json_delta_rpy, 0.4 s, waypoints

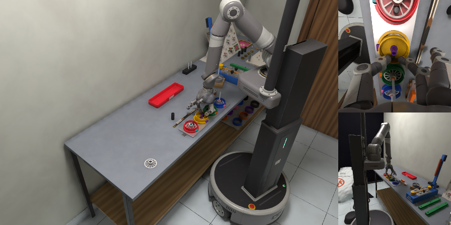R 266 301 861, 7 2 -100, 95 31 8, 17, tips 0 -22 176, 30 100 175, 0 19 178, -30 99 175. Base. Camera -777 1211 1949, 66 -41 -62, -53 -85 0

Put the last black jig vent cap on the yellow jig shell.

{"arm": {"position": {"x": 0.1, "y": 0.3, "z": 5.9}, "rotation": {"roll": 0.4, "pitch": 0.3, "yaw": -0.6}, "grip": 0.10, "thumb": {"thumb_x": 0.0, "thumb_y": 1.8, "thumb_z": 0.3}, "index": {"index_x": 0.0, "index_y": 13.3, "index_z": -8.1}, "middle": {"middle_x": 0.0, "middle_y": -0.5, "middle_z": 0.2}, "ring": {"ring_x": 0.0, "ring_y": 15.2, "ring_z": -9.1}}}
